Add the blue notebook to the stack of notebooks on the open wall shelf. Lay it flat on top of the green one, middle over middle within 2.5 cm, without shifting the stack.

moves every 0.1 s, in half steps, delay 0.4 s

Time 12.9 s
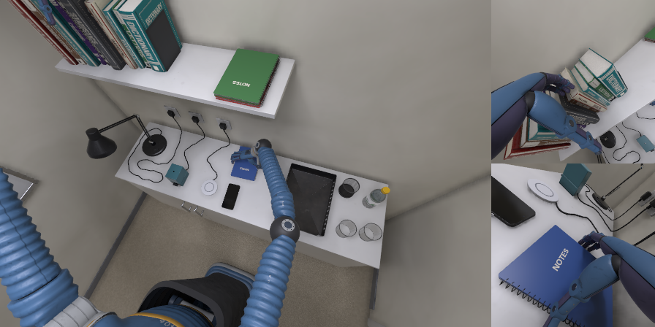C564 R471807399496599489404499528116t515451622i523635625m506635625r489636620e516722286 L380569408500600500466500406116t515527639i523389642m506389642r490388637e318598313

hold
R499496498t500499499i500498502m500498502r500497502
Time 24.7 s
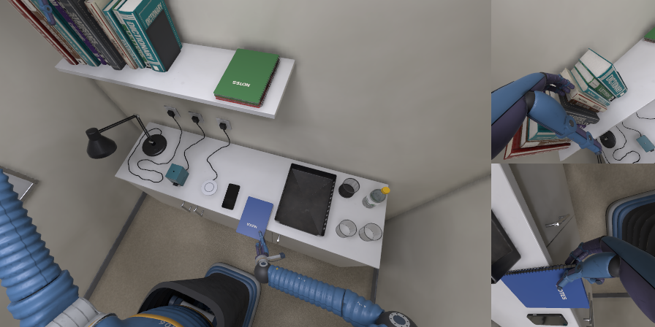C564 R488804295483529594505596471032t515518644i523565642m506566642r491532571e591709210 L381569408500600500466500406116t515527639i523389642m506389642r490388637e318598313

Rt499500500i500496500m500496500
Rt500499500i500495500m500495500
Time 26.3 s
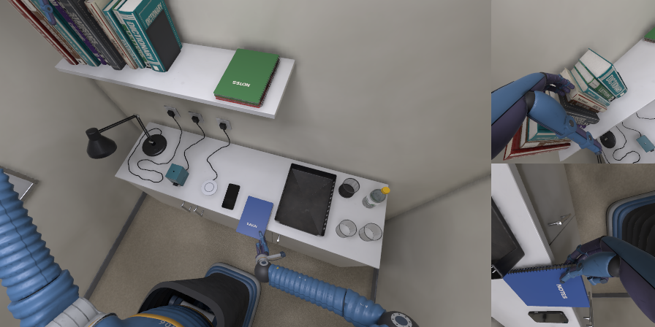C564 R489800296482530594505595471010t514530645i524555642m505555642r491533563e592705210 L381569408500600500466500406116t515527639i523389642m506389642r490388637e318598313

R506386531r500501498
R504386530502500501500r500502498
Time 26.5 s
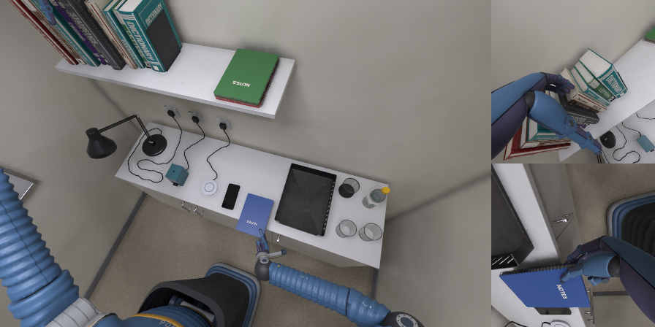C564 R490790299483530594505595471010t514530645i524555642m505555642r491533561e593698211 L381569408500600500466500406116t515527639i523389642m506389642r490388637e318598313

R504388530
R502386532
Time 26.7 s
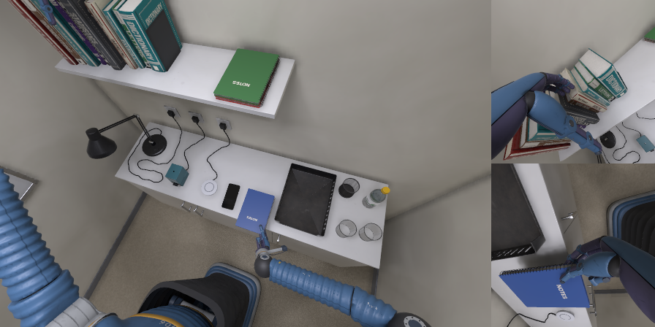C564 R491779302483530594506595470010t514530645i524555642m505555642r491534559e594691211 L381569408500600500466500406116t515527639i523389642m506389642r490388637e318598313

R500388531e498428507
R496386532e496428507
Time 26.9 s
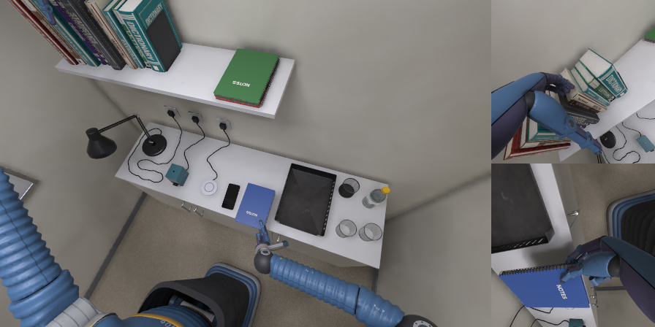C564 R491767306483530594505595470010t514530645i524555642m505555642r491535558e595684211 L381569408500600500466500406116t515527639i523389642m506389642r490388637e318598313

R493386531
R492388527
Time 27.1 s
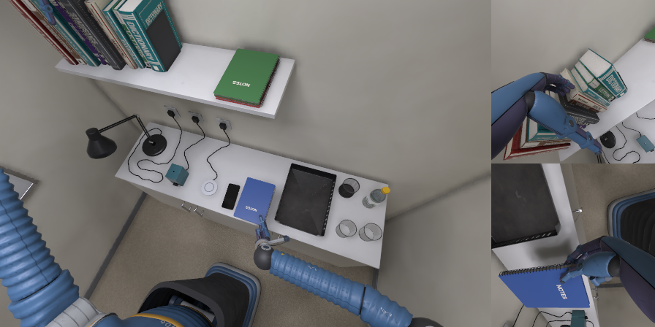C564 R492756309483530594505595470010t514530645i524555642m505555642r491536557e595676210 L381569408500600500466500406116t515527639i523389642m506389642r490388637e318598313

R490384523
R488384516
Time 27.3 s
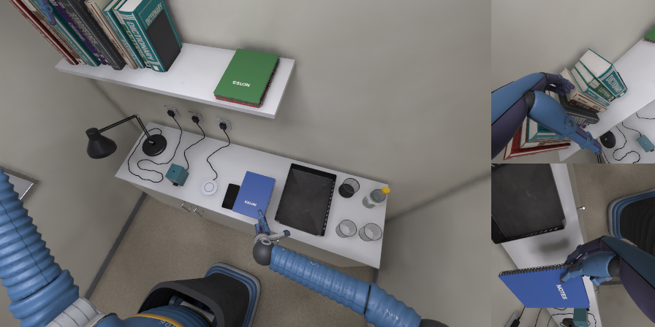C564 R491741314483530594505595470010t514530645i524555642m505555642r491536557e595668211 L381569408500600500466500406116t515527639i523389642m506389642r490388637e318598313

R484384508e488438501
R482384501e487434497
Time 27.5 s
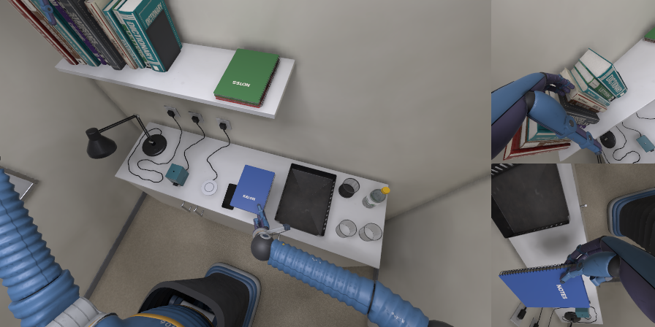C564 R491729316483530594505595470010t514530645i524555642m505555642r491536557e594661211 L381569408500600500466500406116t515527639i523389642m506389642r490388637e318598313

R478384495
R476388488
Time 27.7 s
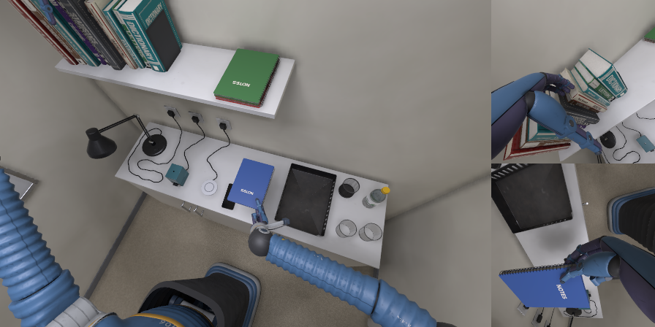C564 R489720318483530594505595470010t514530645i524555642m505555642r491536557e593654211 L381569408500600500466500406116t515527639i523389642m506389642r490388637e318598313

R475386482
R474386478502502501500
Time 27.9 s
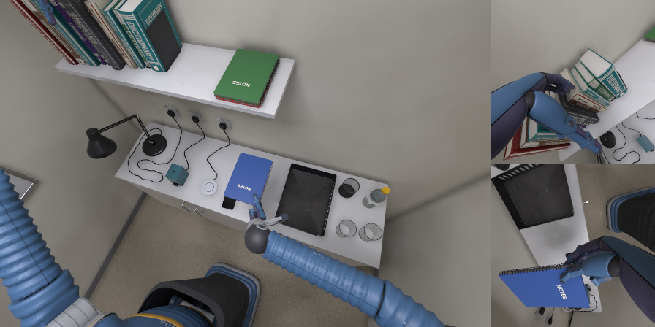C564 R487705318483530594505595470010t514530645i524555642m505555642r491536557e592646211 L381568408500600500466500406116t515527639i523389642m506389642r490388637e318598313

R473388476e483442490
R473388476e480442489
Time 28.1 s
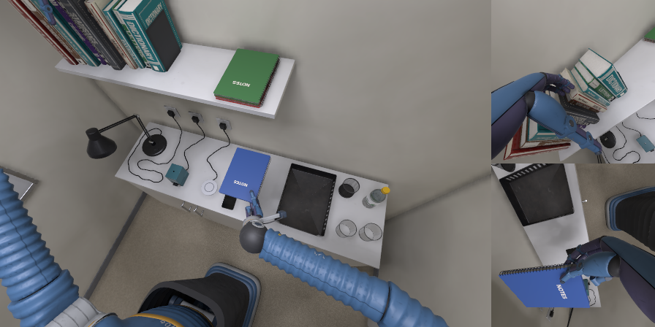C564 R485696317483530594505595470010t514530645i524555642m505555642r491536557e590640210 L381569408500600500466500406116t515527639i523389642m506389642r490388637e318598313

R474386478e480446489
R477388481e481452490
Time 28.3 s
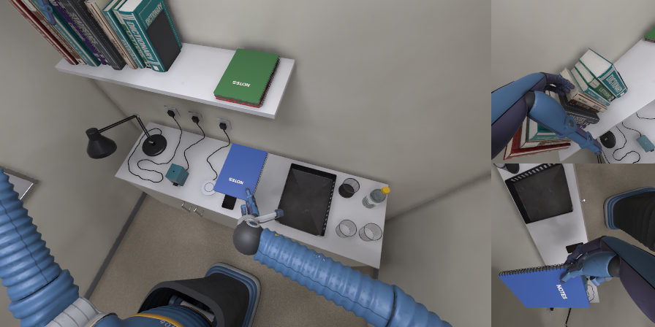C564 R482684315484530594505595470010t514530645i524555642m505555642r491536557e589635209 L381569408500600500466500406116t515527639i523389642m506389642r490388637e318598313

R481386484e479456491
R484386488e479458491
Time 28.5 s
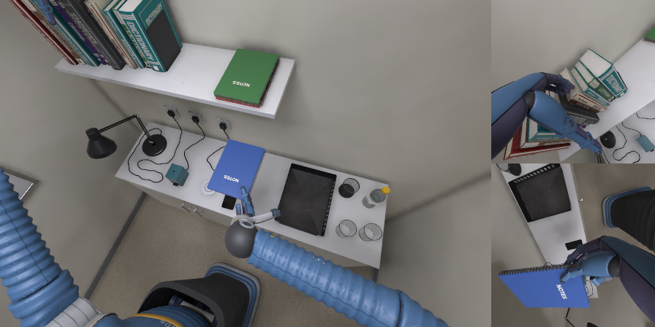C564 R480672313484530594504595470010t514530645i524555642m505555642r491536557e586627207 L381569408500600500466500406116t515527639i523389642m506389642r490388637e318598313

R485384489502502499500e478456495
R486382493e477456498
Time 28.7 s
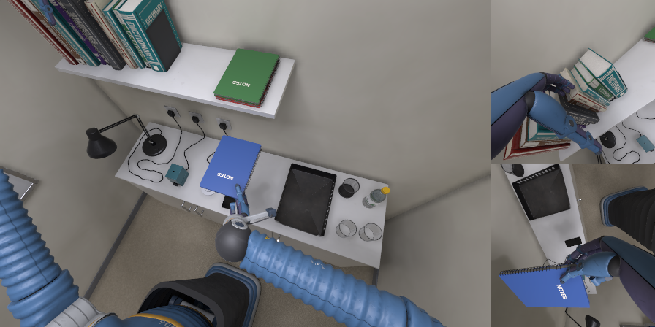C564 R477661311484530594505595470010t514530645i524555642m505555642r491536557e584622206 L381569408500600500466500406116t515527639i523389642m506389642r490388637e318598313

R486384495e477458498
R489394497t503526497i496483493m500484493e479464497
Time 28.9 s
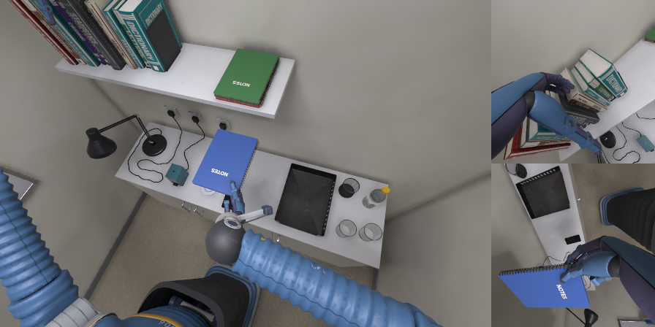C564 R475649309484530594505595470010t514530645i524555642m505555642r491536557e582617205 L381569408500600500466500406116t515527639i523389642m506389642r490388637e318598313

R491406496504502501500e481470499
R495428497e486480502
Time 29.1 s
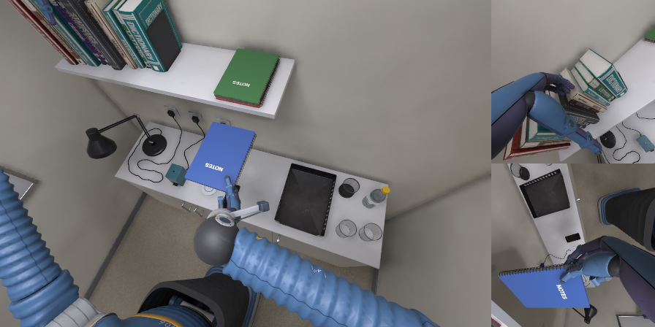C564 R473634309485531594505595469010t514530645i524555642m505555642r491536557e579611204 L381569408500600500466500406116t515527639i523389642m506389642r490388637e318598313

R498448499e490486503
R499470498
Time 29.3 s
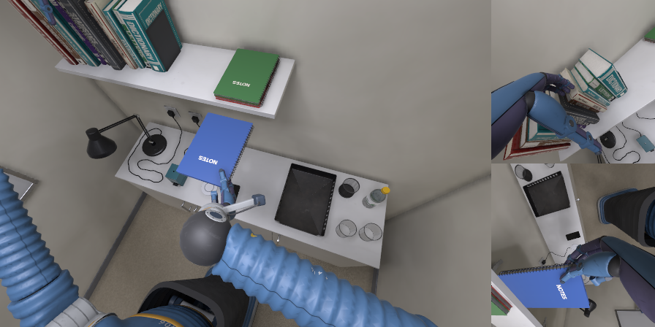C564 R472625309485531594505595469010t514530645i524555642m505555642r491536557e577607204 L381569408500600500466500406116t515527639i523389642m506389642r490388637e318598313

hold
hold
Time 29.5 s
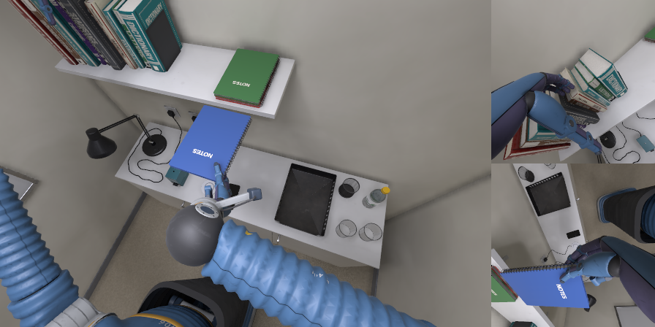C564 R471617309486531594504595470009t515530645i523555642m505555642r491536557e575604204 L381569408500600500466500406116t515527639i523389642m506389642r490388637e318598313

hold
hold
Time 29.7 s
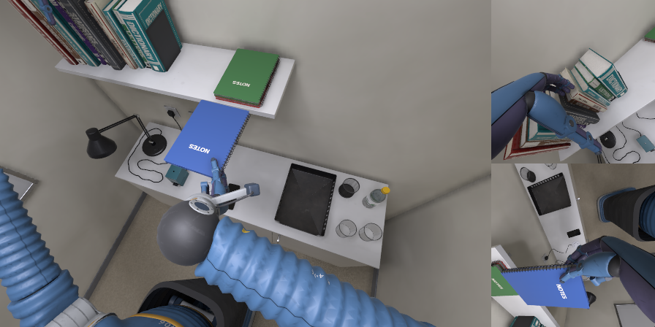C564 R471614309486530594504595470009t515530646i523555642m505555642r491536557e574602204 L381569408500600500466500406116t515527639i523389642m506389642r490388637e318598313

R501496496504500501500
R502496501
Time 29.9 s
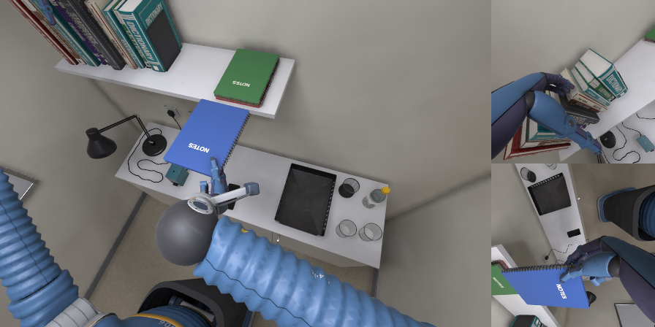C564 R471614309486530594504595470009t515530646i523555642m505555642r491536557e574602204 L381569408500600500466500406116t515527639i523389642m506389642r490388637e318598313

R507496511
R512498524
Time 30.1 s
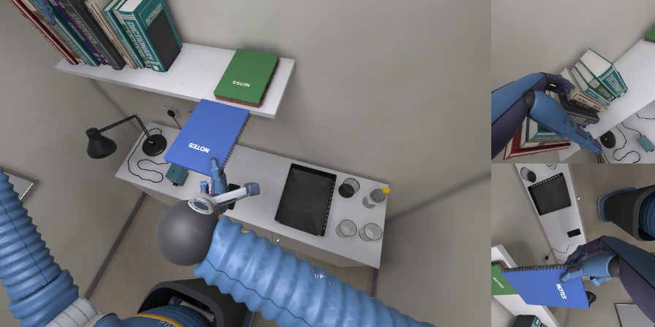C564 R471614309486530594504595470009t515530646i523555642m505555642r491536557e574603204 L381569408500600500466500406116t515527639i523389642m506389642r490388637e318598313

R516498537
R521498548504498499500e498510523
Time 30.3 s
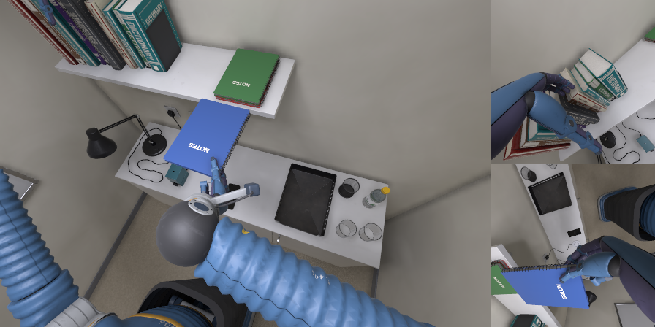C564 R471614309486529595504596471009t515530646i523555642m505555642r491536557e574603204 L381569408500600500466500406116t515527639i523389642m506389642r490388637e318598313

R524498560e498510525
R528498567e496512532
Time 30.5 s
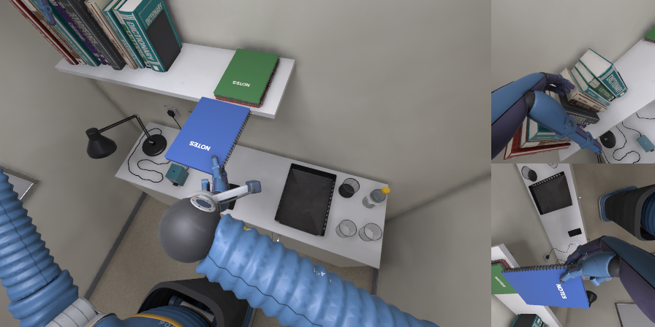C564 R473614313486529594504596471009t515530646i523555642m505555642r491536557e574604205 L381569408500600500466500406116t515527639i523389642m506389642r490388637e318598313

R529498573504500501500e496514534
R532498574506500500500e495516536
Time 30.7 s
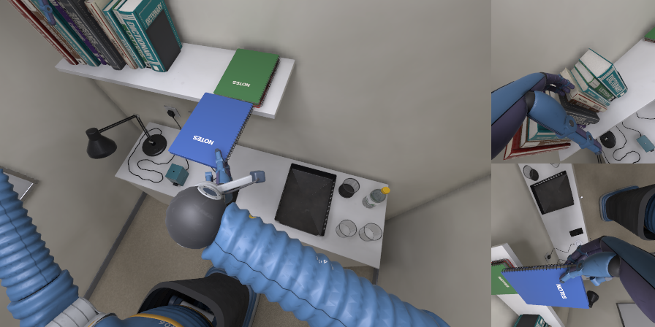C564 R475615319485529594505596471009t515530646i523555642m505555642r491536557e574604207 L381569408500600500466500406116t515527639i523389642m506389642r490388637e318598313

R532498576e494516539
R532498576e492514541
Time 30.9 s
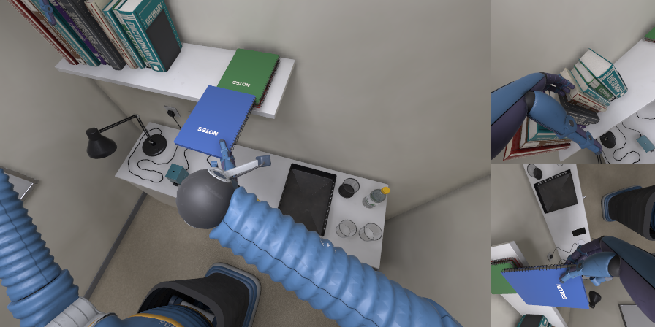C564 R478615325485529594505596471009t515530646i523555642m505555642r491536557e573605210 L381569408500600500466500406116t515527639i523389642m506389642r490388637e318598313

R532498574504498499500e492514539
R531500571506498498500e491514537
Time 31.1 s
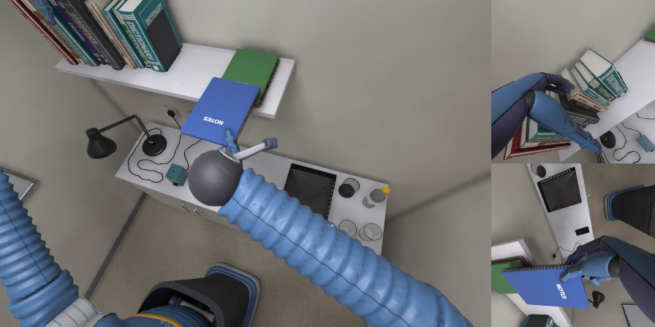C564 R481615334485528595505596472009t515530646i523555642m505555642r491536557e573607214 L381569408500600500466500406116t515527639i523389642m506389642r490388637e318598313

R527508563
R521512550
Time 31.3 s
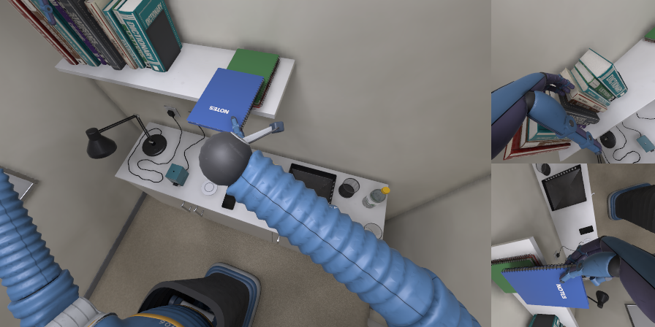C564 R485615345485528595505596473009t515530646i523555642m505555642r491536557e572608218 L381569408500600500466500406116t515527639i523389642m506389642r490388637e318598313

R517520533t501526496m500486493
R508524516
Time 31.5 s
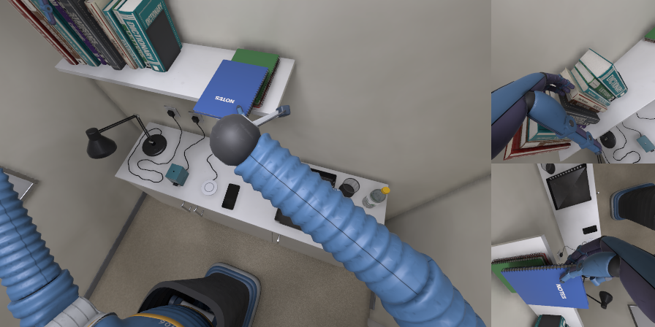C564 R487616351484528595506596473009t515530646i523555642m505555642r491536557e571609222 L381569408500600500466500406116t515527639i523389642m506389642r490388637e318598313

R505520505
R501512498
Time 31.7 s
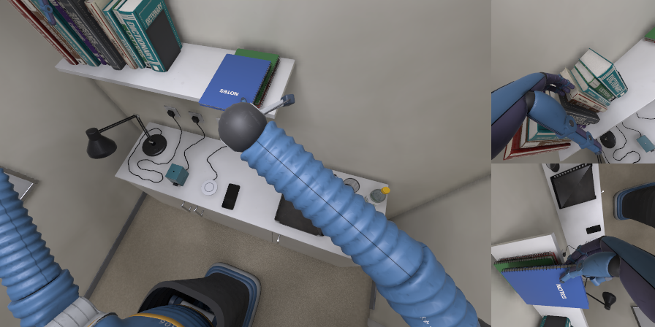C564 R490618357484527595506596474009t515530646i523555643m505555642r491536557e571611225 L381569408500600500466500406116t515527639i523389642m506389642r490388637e318598313

R501502496
hold
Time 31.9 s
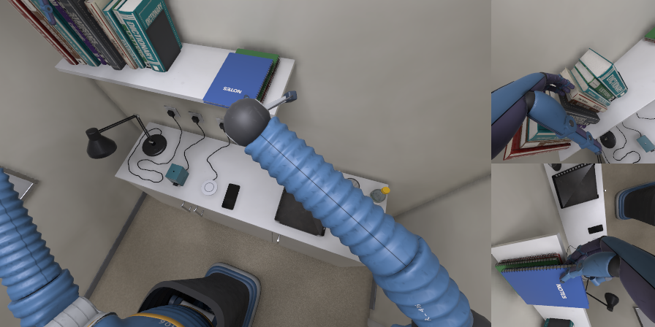C564 R491621360484527595506596474010t514530645i523555642m506555642r491536557e571612226 L381569408500600500466500406116t515527639i523389642m506389642r490388637e318598313

hold
hold
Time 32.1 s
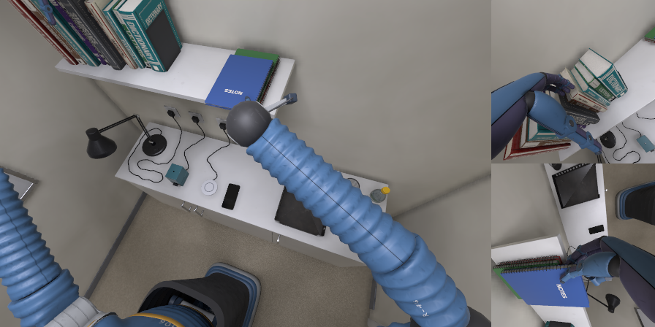C564 R491623360484527595506596474010t514530645i523555642m506555642r491536557e571613227 L381569408500600500466500406116t515527639i523389642m506389642r490388637e318598313

hold
hold
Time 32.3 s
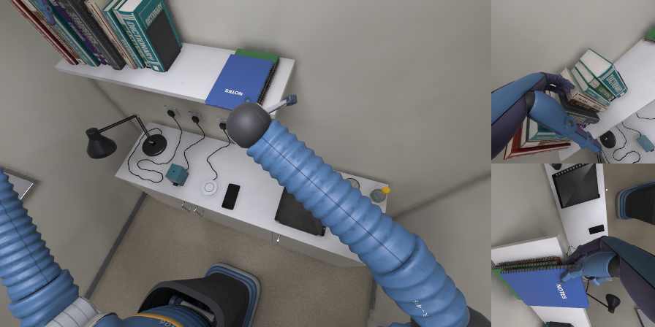C564 R491623360484527595506596474010t514530645i523555642m506555642r491536557e571613227 L381569408500600500466500406116t515527639i523389642m506389642r490388637e318598313

R500496494
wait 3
Rt501516498i498490496m500491496
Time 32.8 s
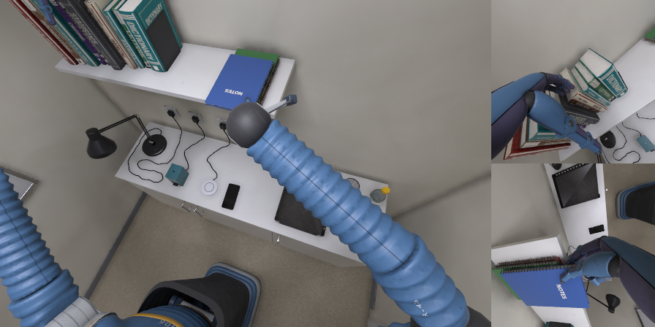C564 R491623360484527595506596474010t514530645i523555642m506555642r491536557e571614227 L381569408500600500466500406116t515527639i523389642m506389642r490388637e318598313

Rt500503500i500498500m500498500
Rt500499500i500501500m500501500
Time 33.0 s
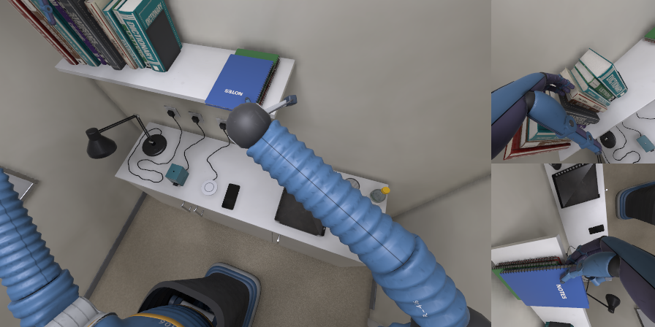C564 R491623360484527595506596474010t514530645i523555642m506555642r491536557e571614227 L381569408500600500466500406116t515527639i523389642m506389642r490388637e318598313

hold
Ri500500499m500501499
R501498498500500500500t500500501i500500499
Rt500497500i500504499m500503499
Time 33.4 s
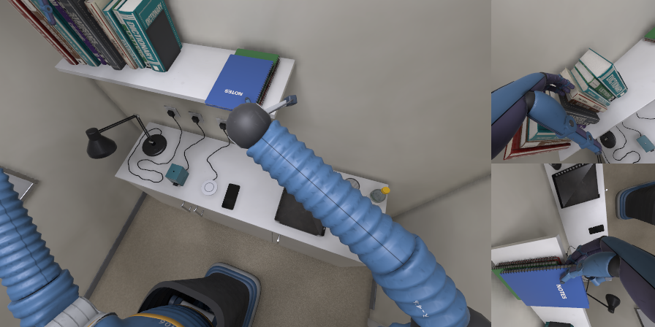C564 R491623360484527595506596474012t514528645i523556643m506555643r491536557e572614226 L381569408500600500466500406116t515527639i523389642m506389642r490388637e318598313

Rt500490500i500510500m500509500r500498505
Rt501487499r500498506
